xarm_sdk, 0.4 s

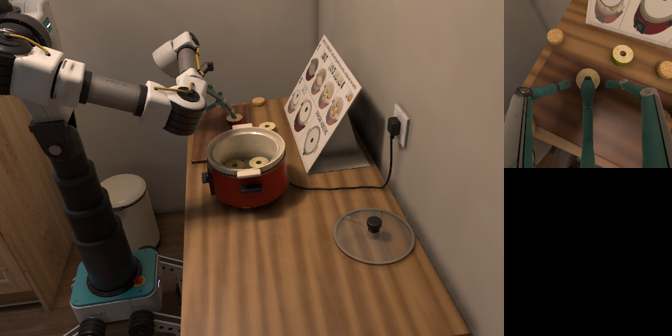R 469 229 55, 48 16 -86, -13 -96 -25, 79, tips 0 -47 200, 41 24 200, 38 -22 122. Camera 456 -1147 807, 6 81 -58, 99 -13 -9
arm.set_servo_cartesian([469.1, 229.2, 55.0, -163.7, -26.2, -15.1])
arm.set_gripper_position(383)
arm.move_thumb(0.0, -46.8, 199.9)
arm.move_index(40.5, 23.6, 199.6)
arm.move_middle(37.9, -22.0, 122.4)

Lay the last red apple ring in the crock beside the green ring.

arm.set_servo_cartesian([487.3, 234.9, 23.0, -163.6, -26.2, -15.1])
arm.set_gripper_position(384)
arm.move_thumb(0.0, -47.6, 199.8)
arm.move_index(40.4, 24.2, 200.1)
arm.move_middle(38.3, -21.4, 122.3)
